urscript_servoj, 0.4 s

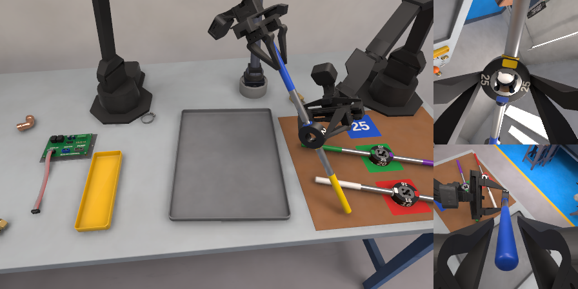R joints 65 13 64 -15 67 -174, 328 -5 323, 46 44 -77, 82 -54 18, 33. L joints 55 13 126 20 -53 -46, 406 81 188, 78 -62 4, 50 67 55, 59. Camera 839 -132 647, -67 -1 -75, 2 100 -2
servoj([1.1365, 0.2182, 1.1087, -0.2569, 1.1702, -3.0361]) # right
rq_move(128) # right
servoj([0.9515, 0.2265, 2.2026, 0.3490, -0.9316, -0.8038]) # left
rq_move(26) # left

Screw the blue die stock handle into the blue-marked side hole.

servoj([1.1366, 0.2182, 1.1087, -0.2523, 1.1797, -3.0361]) # right
rq_move(232) # right
rq_move(64) # left
